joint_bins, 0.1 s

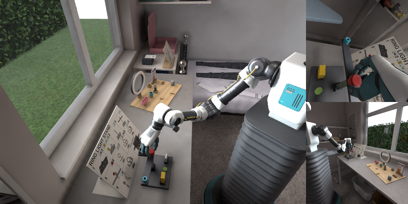R joints 27 24 89 26 -80 -3, 562 -375 182, 0 -1 -100, 100 6 -1, 32, tips 16 23 124, 24 71 125, 6 71 125, -10 41 61, -22 40 55. Torso joints 451. Base. Camera 926 125 1002, -48 -61 -63, -76 64 -4

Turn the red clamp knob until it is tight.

138 133 112 156 120 85 88 128 128 128 128 128 128 128 128 128 128 128 128 128 128 128 128 128 128 128
